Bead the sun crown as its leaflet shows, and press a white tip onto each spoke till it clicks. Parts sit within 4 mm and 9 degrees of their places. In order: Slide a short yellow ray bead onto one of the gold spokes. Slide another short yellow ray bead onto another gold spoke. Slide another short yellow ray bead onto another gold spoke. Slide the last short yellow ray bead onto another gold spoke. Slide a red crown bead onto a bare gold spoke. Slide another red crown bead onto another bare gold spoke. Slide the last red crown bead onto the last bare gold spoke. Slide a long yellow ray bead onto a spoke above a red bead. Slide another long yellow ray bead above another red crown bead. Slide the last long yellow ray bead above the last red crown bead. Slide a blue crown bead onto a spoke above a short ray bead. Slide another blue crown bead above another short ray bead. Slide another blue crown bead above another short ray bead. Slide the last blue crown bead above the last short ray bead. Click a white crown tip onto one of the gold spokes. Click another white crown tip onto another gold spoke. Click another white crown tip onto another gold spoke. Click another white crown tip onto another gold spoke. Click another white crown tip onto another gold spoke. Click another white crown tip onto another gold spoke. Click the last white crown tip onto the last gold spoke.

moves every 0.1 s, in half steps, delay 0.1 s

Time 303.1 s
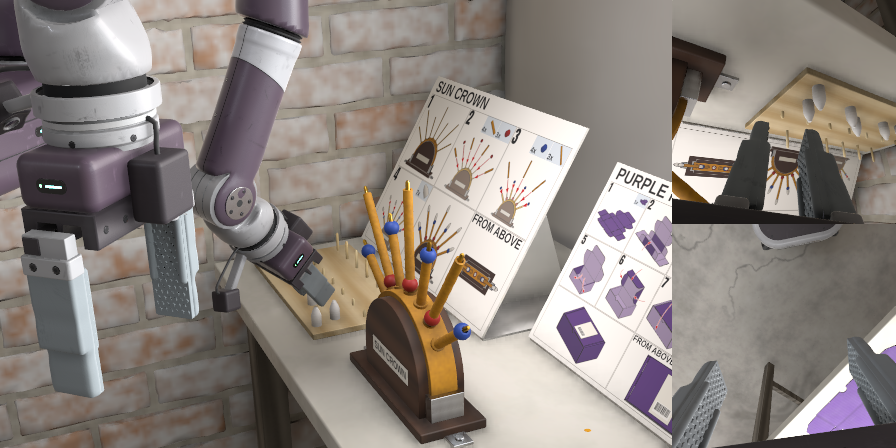C520 R467561377499600500539500592094e441439380 L492616526542575550429492570025e481507506

L506530566487492491500
L509528543494496494500
L508520523
L505508507
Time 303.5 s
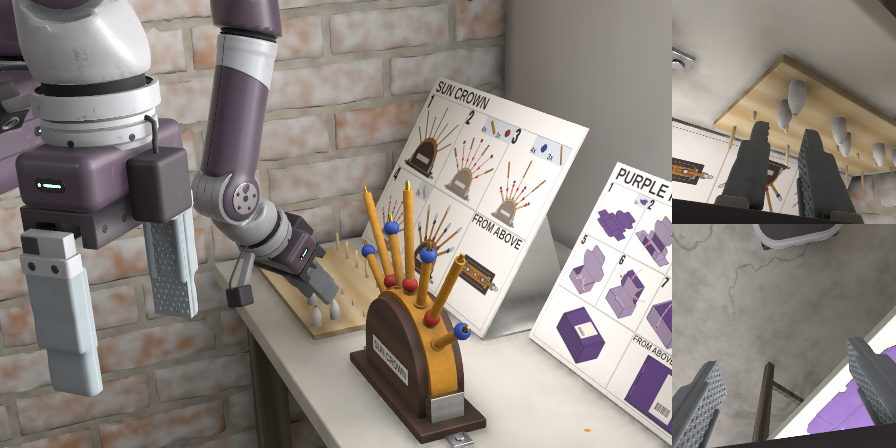C520 R467561377499600500539500592094e441439380 L494623536544576547427500568025e475511516

L502500501
hold
hold
hold
hold
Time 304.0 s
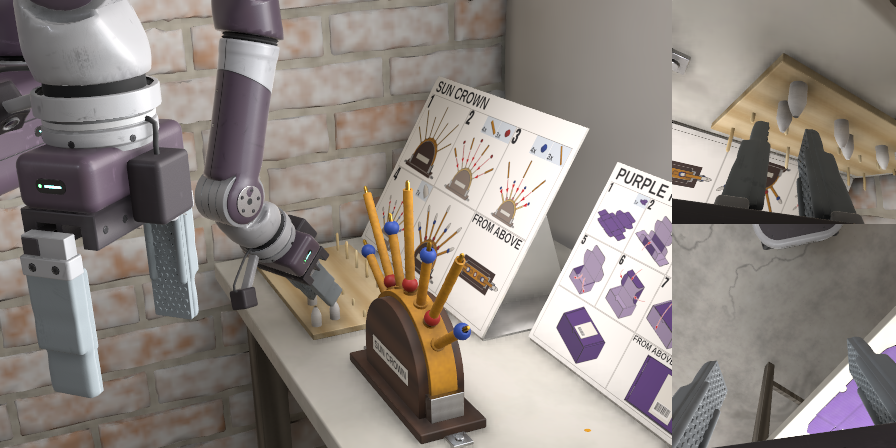C520 R467561377499600500539500592094e441439380 L494623537544576547427500568025e475511516

hold
L499496497
hold
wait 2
L503510504
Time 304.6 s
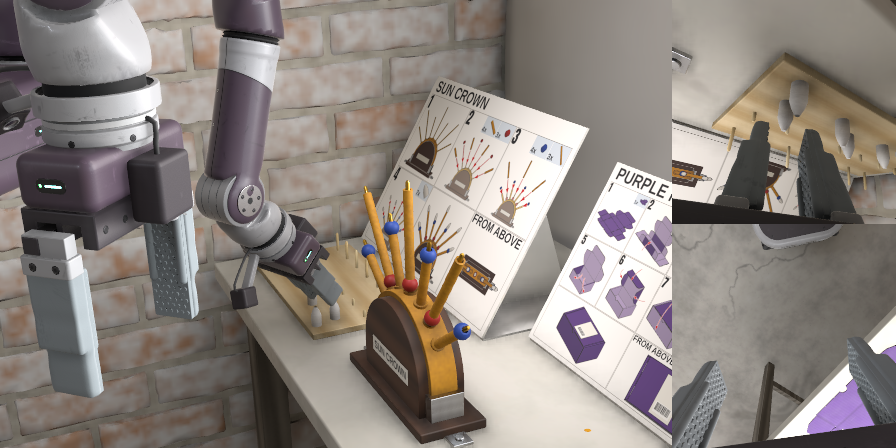C520 R467561377499600500539500592094e441439380 L494623536544576547427500568025e475511516

L508520511498498499500
L512526515
L514524516
L510518512
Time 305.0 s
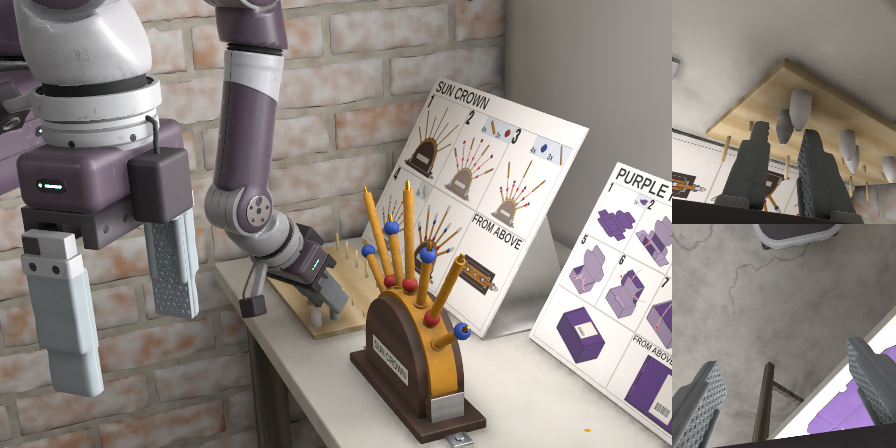C520 R467561377499600500539500592094e441439380 L497628540544577547426501568025e475516516

L505512507
L503506504
L502502501
L500500500
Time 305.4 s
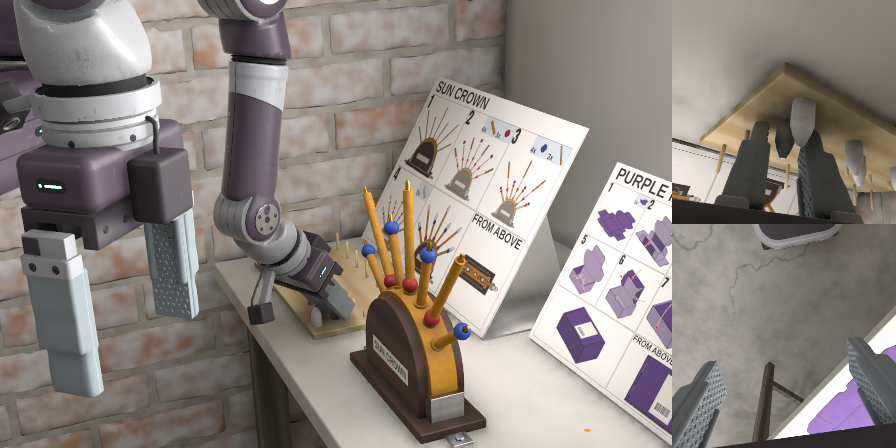C520 R467561377499600500539500592094e441439380 L498630541544577547426500568025e475518516

hold
hold
L498498499501500498482
hold
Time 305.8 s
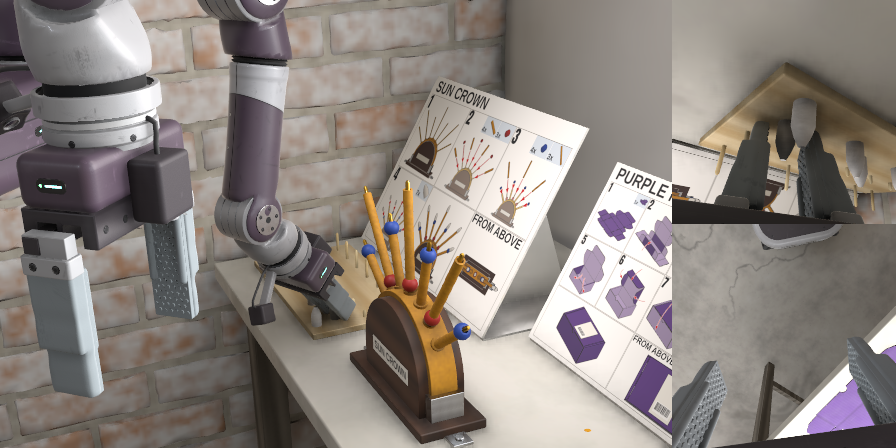C520 R467561377499600500539500592094e441439380 L499631541544576547426501568020e475518516

hold
hold
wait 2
L498486499
L499472497498502499500
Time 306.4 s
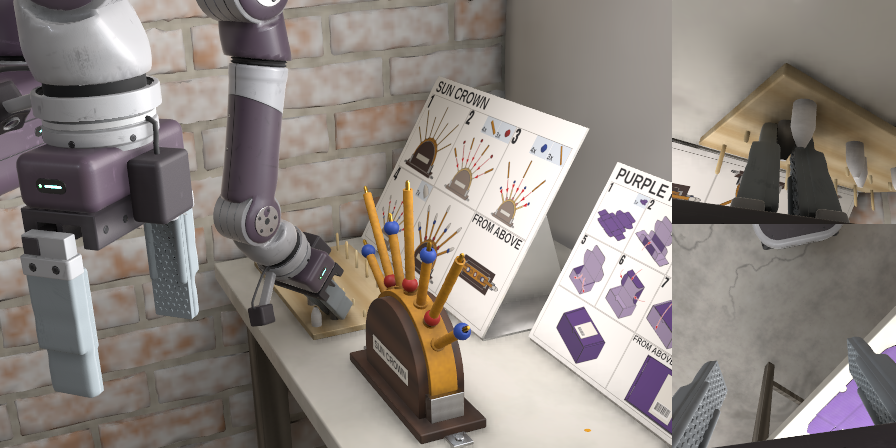C520 R467561377499600500539500592094e441439380 L499630541544576547426501568013e475517516

L503462495491506495500
L508458493483510489500
L509460491477512483500
L510462489474516481500
